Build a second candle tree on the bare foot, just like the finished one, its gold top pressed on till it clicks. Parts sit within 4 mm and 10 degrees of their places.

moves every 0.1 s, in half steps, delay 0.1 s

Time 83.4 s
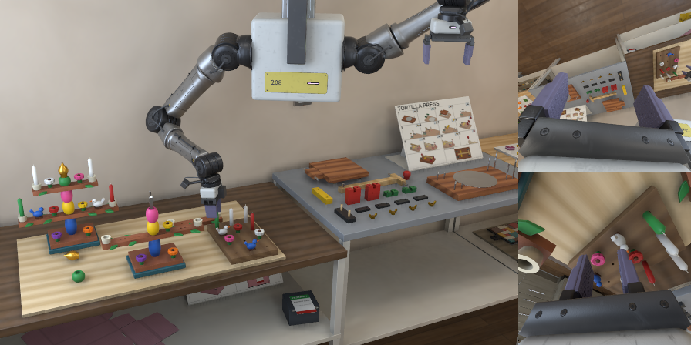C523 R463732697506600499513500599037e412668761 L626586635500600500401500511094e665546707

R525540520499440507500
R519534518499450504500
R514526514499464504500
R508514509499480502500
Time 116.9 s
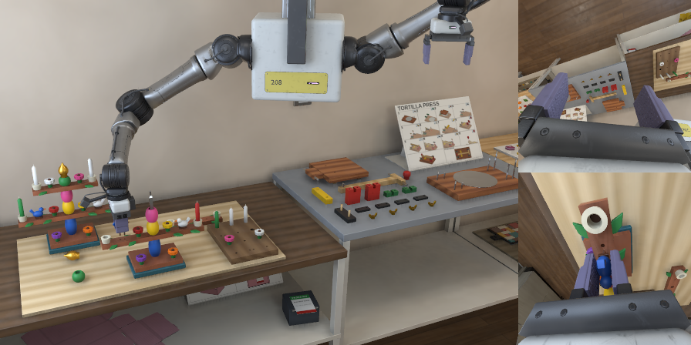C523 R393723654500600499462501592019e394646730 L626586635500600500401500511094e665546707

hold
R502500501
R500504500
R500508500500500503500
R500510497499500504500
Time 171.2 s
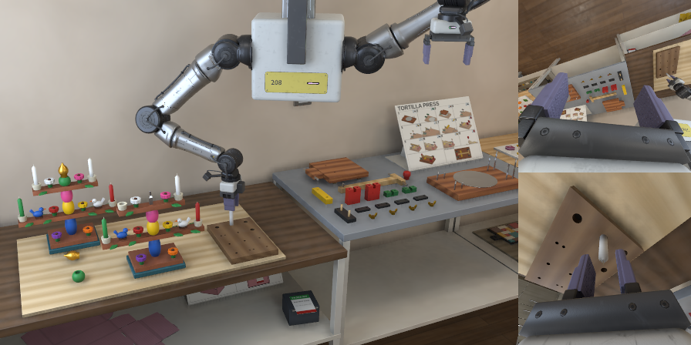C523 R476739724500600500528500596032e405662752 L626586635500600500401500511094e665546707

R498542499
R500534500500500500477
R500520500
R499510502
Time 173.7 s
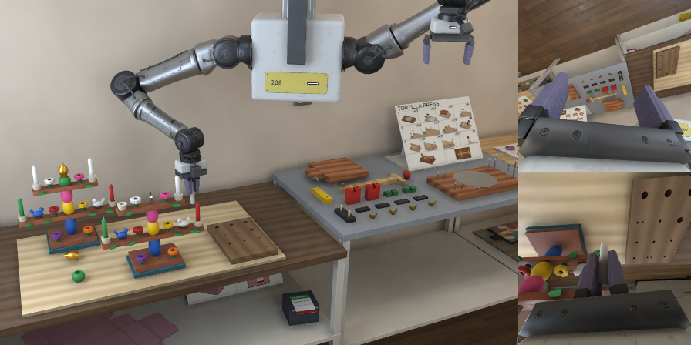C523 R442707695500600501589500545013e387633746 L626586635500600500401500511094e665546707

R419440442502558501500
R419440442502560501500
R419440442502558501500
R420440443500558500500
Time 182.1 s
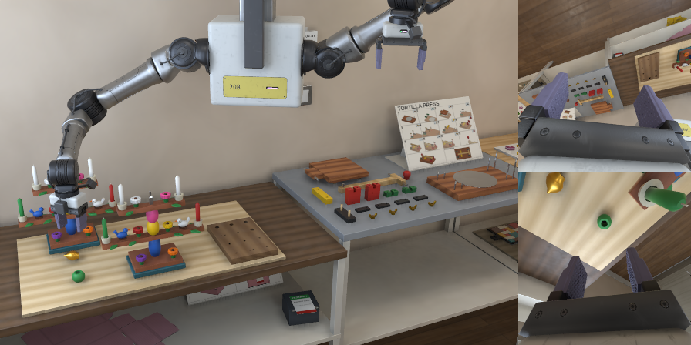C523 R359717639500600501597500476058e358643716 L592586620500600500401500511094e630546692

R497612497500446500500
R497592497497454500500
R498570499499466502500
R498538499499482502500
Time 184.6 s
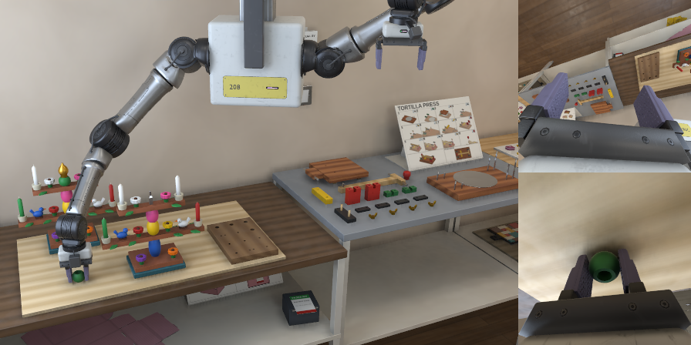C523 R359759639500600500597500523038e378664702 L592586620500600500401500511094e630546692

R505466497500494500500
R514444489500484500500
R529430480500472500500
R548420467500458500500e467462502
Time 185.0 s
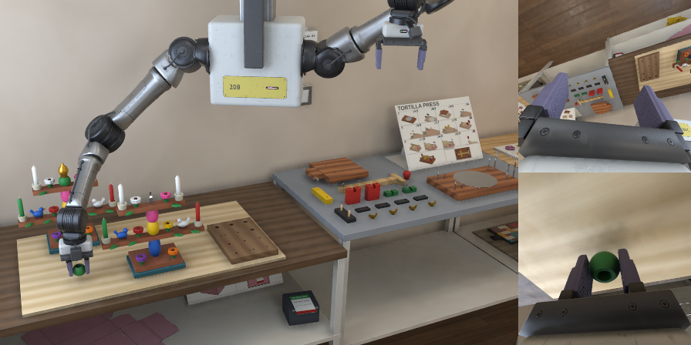C523 R361750637500600500595500531038e374661705 L592587620500600500401500511094e630546692

R558416460501446498500
R566412461503442500500
R568412467502442501500
R569410482502446501500
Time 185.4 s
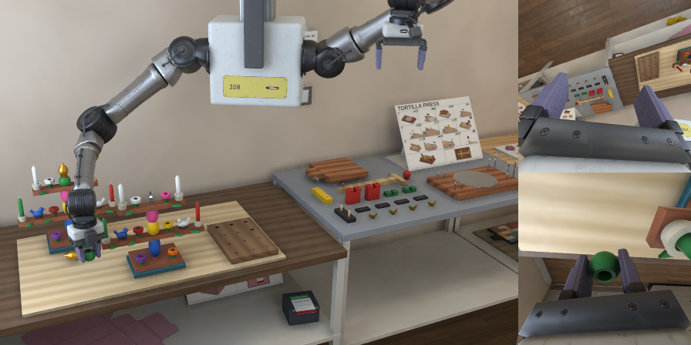C523 R374732630499600500576500565038e368653704 L592586620500600500401500511094e630546692

R571410496503450500500
R569410510502454501500
R570412521502454501500
R569412533501454498500
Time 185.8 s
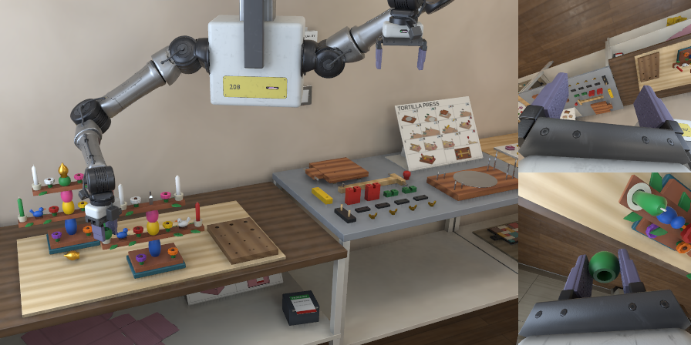C523 R389713630498600500548501588038e364647704 L592586620500600500401500511094e630546692

R564412542501452498500
R561416549501452498500
R556422551501452496500
R549438545501460496500
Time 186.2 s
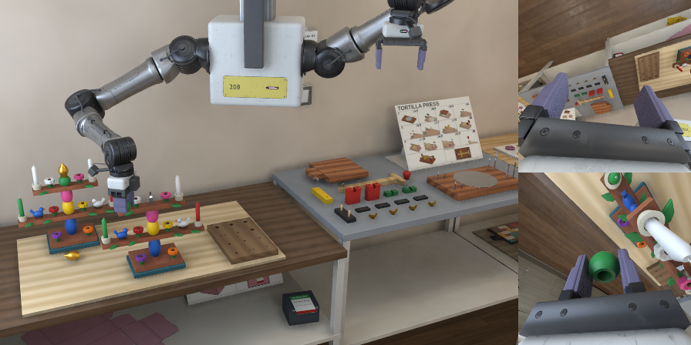C523 R402694639498600500514500599038e359639706 L592586620500600500401500511094e630546692

R536452535501470496500
R522474518501484498500
R506492505501494498500
hold
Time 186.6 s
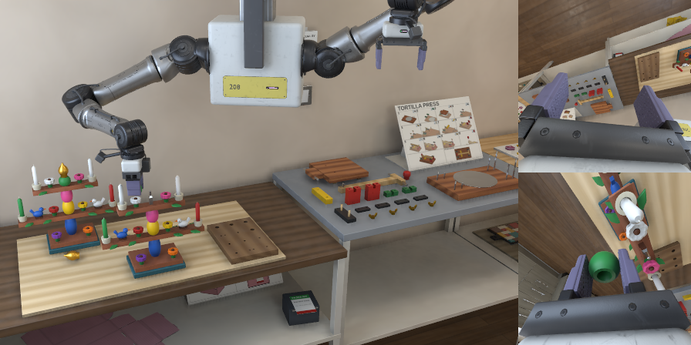C523 R409686645500600500495500600038e357635708 L592586620500600500401500511094e630546692

hold
R506500515
R513502534
R520504552
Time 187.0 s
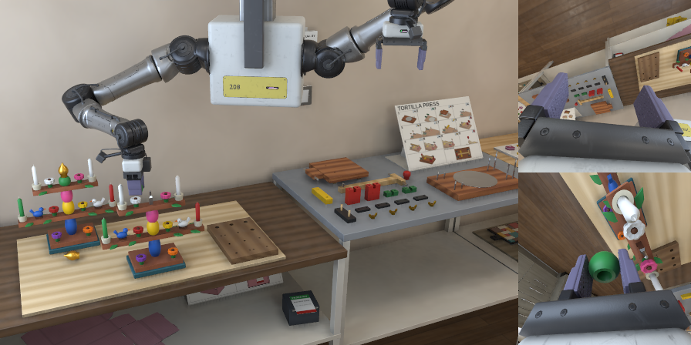C523 R410686647500600500495500600038e356635708 L592586620500600500401500511094e630546692

R526504560
R525506559
R521510550500500500500
R513514534
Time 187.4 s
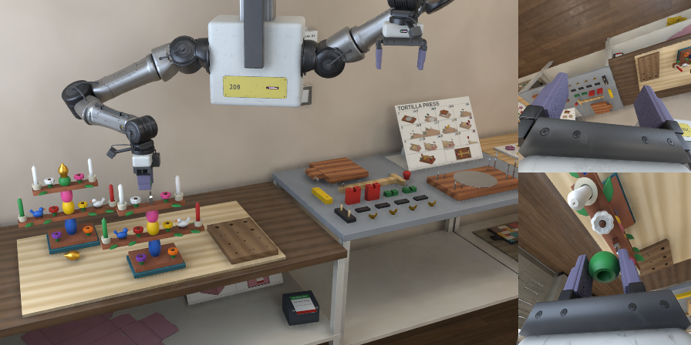C523 R415687659500600500495500600038e355634713 L592586620500600500401500511094e630546692

R508516522
R504516508
R500518503
R500520500
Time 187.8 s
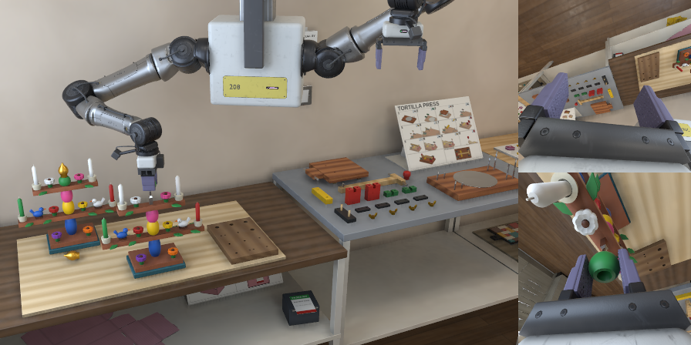C523 R416691663500600500495500600038e354634716 L592586620500600500401500511094e630546692

R500520500
R500518500
R498518499
R500520500
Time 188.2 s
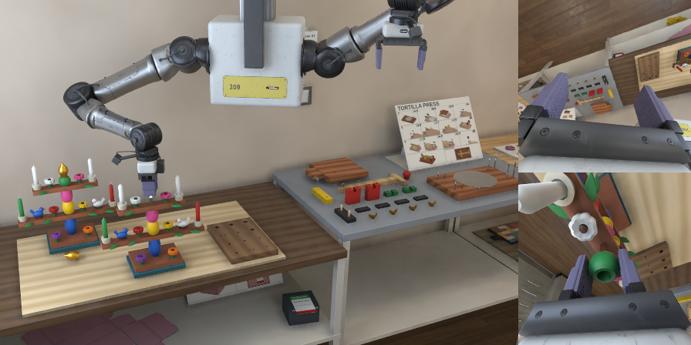C523 R416695663500600500495500600038e355636716 L592586620500600500401500511094e630546692

R500520500
R500518500
R500518500
R501520498
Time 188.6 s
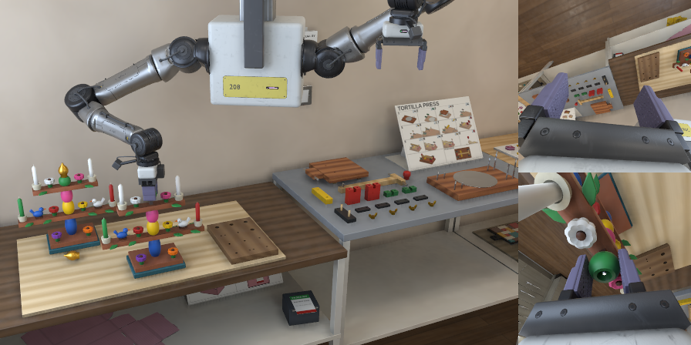C523 R416699663500600500495500600038e356638716 L592586620500600500401500511094e630546692

R500522500500500500515
R500516500
R500508500
hold
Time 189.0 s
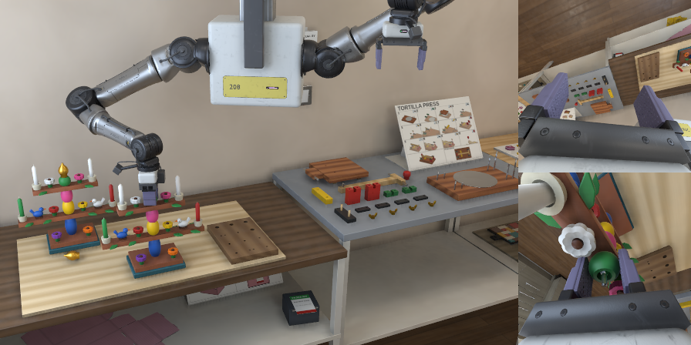C523 R416703663500600500495500600039e357639716 L592586620500600500401500511094e630546692

hold
R500500500
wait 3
R497484500
R492466504
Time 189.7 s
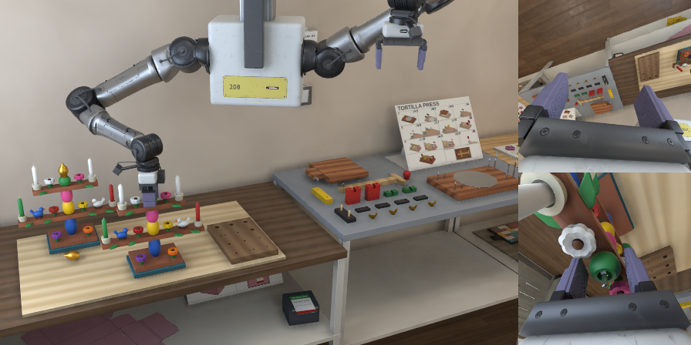C523 R416703663500600500495500600053e357640716 L592586620500600500401500511094e630546692

R473450511500496500500
R452442521500494500500
R429438530501492498500
R414438536500490497500
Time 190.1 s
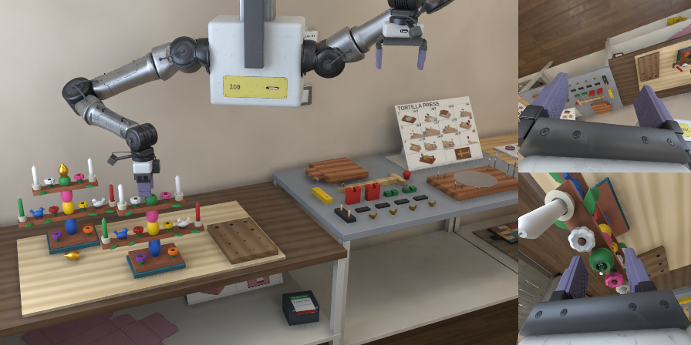C523 R411693665500600500493500600053e352630720 L592586620500600500401500511094e630546692

R403446537500488497500
R399460532501488498500
R402490519500490500500
R408522508500490500500
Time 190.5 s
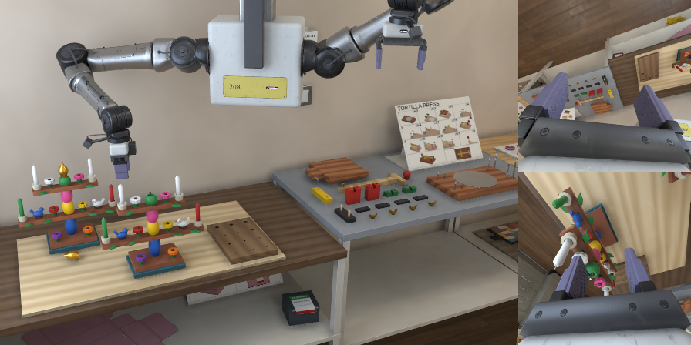C523 R391682672502600500485500599053e347604734 L592587620500600500401500511094e630546692

R418558500
R427582495501496498500
R435598494501498496500
R439606492501498496500
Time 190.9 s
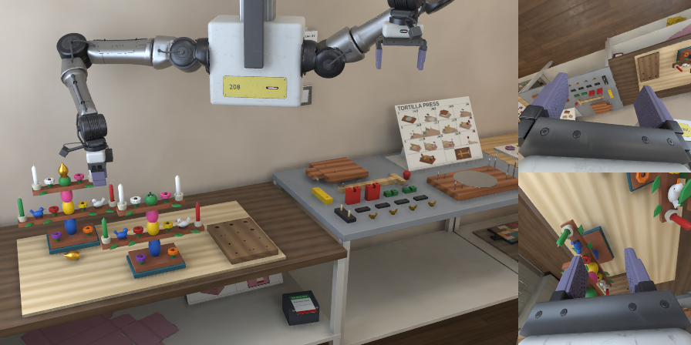C523 R373692673502600501480500598053e347600736 L592586620500600500401500511094e630546692

R439608492501498496500
R441606490501498496500
R441606493501498496500
R444608493501498496500
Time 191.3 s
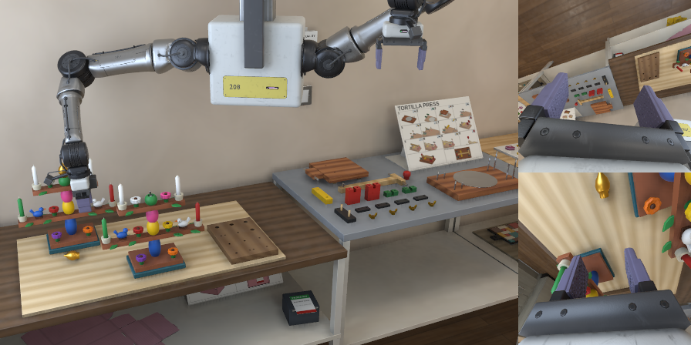C523 R359715671507600502478500598053e348615731 L592586620500600500401500511094e630546692

R444606493501498496500e522582466
R447598493501500496500
R455580492500500497500
R468564495
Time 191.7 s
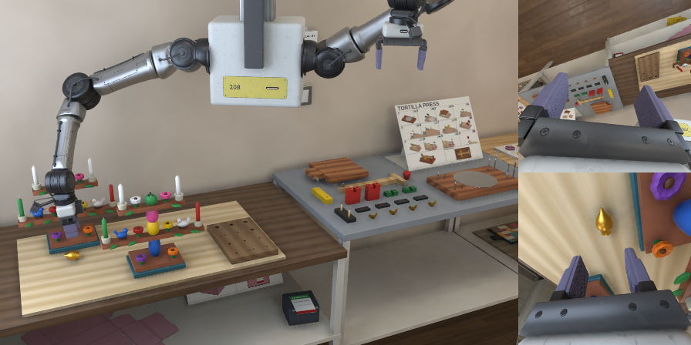C523 R347736670510599503477500597053e353632725 L592587620500600500401500511094e630546692

R484536497500498500500
R497512497
R498500499500500500500
hold
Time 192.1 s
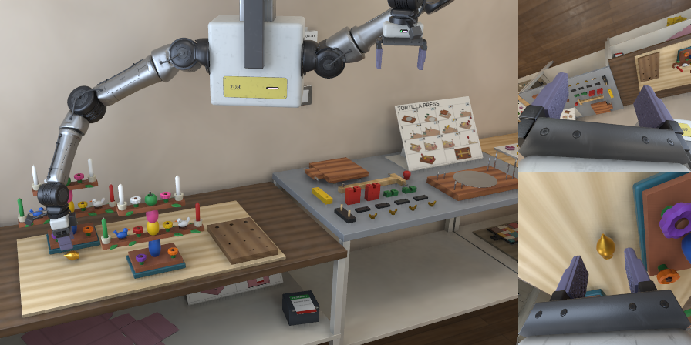C523 R342745669511599503476500597053e356640722 L592586620500600500401500511094e630546692

hold
hold
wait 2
R501502498
hold
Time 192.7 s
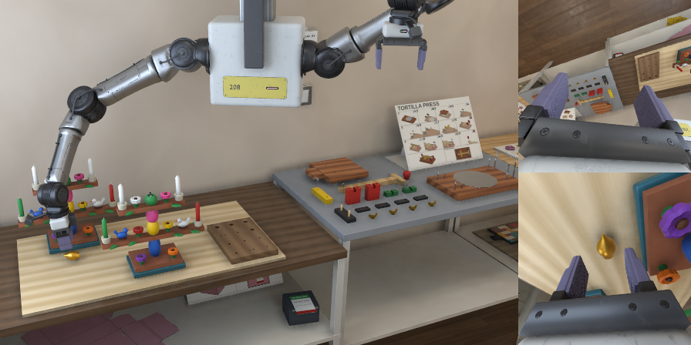C523 R343745669511599503477500597053e356640722 L592586620500600500401500511094e630546692

hold
R500498500
hold
R502508501
R502522501
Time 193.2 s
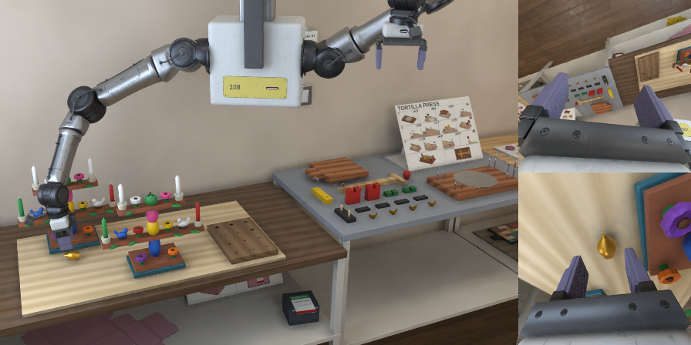C523 R343745669511599503477500597053e356640721 L592586620500600500401500511094e630546692

R503536503
R502546504500502500500
R502548504
R500542503
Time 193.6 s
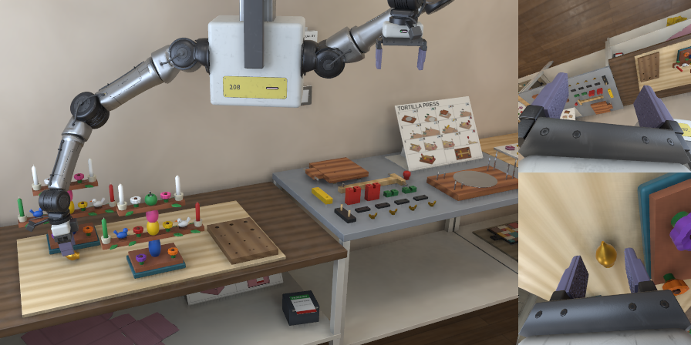C523 R343752670512599503477500597053e359646719 L592586620500600500401500511094e630546692

R500530500500500500469
R500516500
R498506499
hold
